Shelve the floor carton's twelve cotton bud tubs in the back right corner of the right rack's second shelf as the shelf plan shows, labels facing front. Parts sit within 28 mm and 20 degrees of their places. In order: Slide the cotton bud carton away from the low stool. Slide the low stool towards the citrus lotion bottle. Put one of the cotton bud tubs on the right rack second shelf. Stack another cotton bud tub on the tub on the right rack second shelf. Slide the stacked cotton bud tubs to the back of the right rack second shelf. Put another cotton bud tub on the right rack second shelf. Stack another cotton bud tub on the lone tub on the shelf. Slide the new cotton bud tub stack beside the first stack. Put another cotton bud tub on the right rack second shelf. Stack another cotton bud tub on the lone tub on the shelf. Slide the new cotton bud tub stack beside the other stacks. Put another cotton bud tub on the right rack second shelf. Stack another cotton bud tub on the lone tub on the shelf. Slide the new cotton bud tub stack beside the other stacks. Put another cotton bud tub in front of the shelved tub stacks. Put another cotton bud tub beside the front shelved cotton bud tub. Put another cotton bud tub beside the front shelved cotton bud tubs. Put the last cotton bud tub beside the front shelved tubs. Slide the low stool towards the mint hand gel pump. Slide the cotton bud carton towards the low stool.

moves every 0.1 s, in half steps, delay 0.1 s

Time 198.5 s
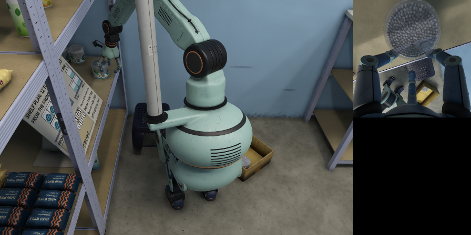C542 R408715587478597508575512565063t500460647i534520647m466520647e470594542

R420504528504502515500
R421504526506500516500
R421502526508500517500
R423502527508502520500
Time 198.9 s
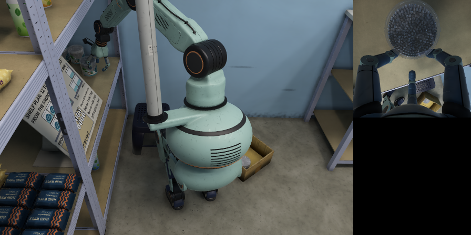C542 R391716593469594511574517565063t500460647i535521647m466520647e464604542

R426504527507502522500
R433504524508502520500
R446504519508502517500
R459502513505500513500
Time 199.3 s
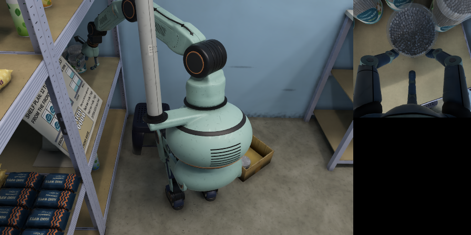C542 R374717599456588517573524565063t500460647i535521647m466520647e460616542

R474500509
R487500505502500504500
hold
hold
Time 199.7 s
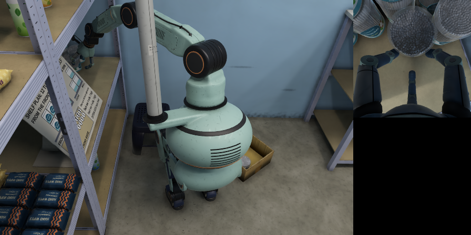C542 R368717602451585519571526565063t500460647i535521647m466520647e458622542

hold
R515500496498500496500
R535500488497500491500t500495500i505502500m495503500
R565496479494498484500t500483500i515508500m484509500
